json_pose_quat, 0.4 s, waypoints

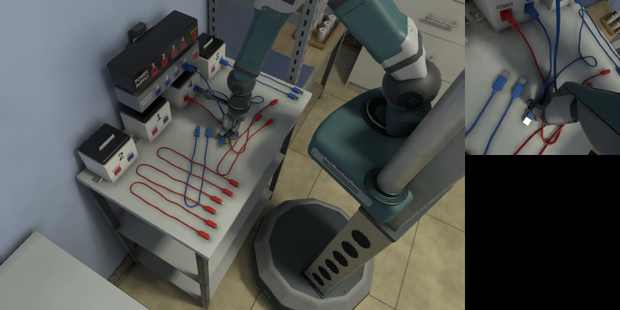R 365 257 9, -31 52 -80, 42 -68 -60, 0, tips 49 54 113, 21 44 120, 5 40 64. Base. Camera -109 656 841, 42 -38 -82, -61 -79 5
{"arm": {"position": [0.365, 0.257, 0.009], "rotation": [0.306, -0.913, -0.257, 0.084], "gripper": 0.000, "thumb": [0.049, 0.054, 0.113], "index": [0.021, 0.044, 0.120], "middle": [0.005, 0.040, 0.064]}, "base": [0.000, 0.000, 0.000]}

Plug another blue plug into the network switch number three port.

{"arm": {"position": [0.364, 0.258, 0.015], "rotation": [0.306, -0.912, -0.259, 0.086], "thumb": [0.037, 0.054, 0.116], "index": [0.021, 0.046, 0.121]}}
